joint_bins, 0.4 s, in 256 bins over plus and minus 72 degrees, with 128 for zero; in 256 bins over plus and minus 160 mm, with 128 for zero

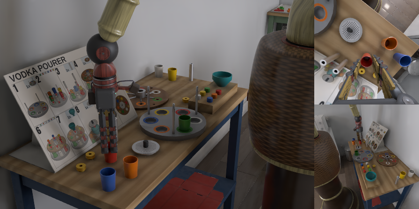R joints -31 41 37 76 0 26 4, 542 311 885, -1 -1 -100, -47 88 0, 40. Torso joints 415. Camera 37 1176 1448, 35 -84 -41, -93 -38 -1

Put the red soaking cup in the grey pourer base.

133 112 130 141 128 128 123 71 128
